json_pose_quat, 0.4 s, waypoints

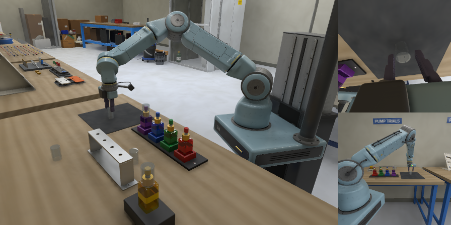R 642 -166 52, 0 -1 -100, 42 -91 0, 40. Base. Camera 637 818 448, -23 -89 -40, -97 24 2
{"arm": {"position": [0.642, -0.166, 0.052], "rotation": [0.003, 0.976, 0.217, -0.002], "gripper": 0.040}, "base": [0.000, 0.000, 0.000]}

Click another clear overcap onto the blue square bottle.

{"arm": {"position": [0.643, -0.168, 0.041]}}
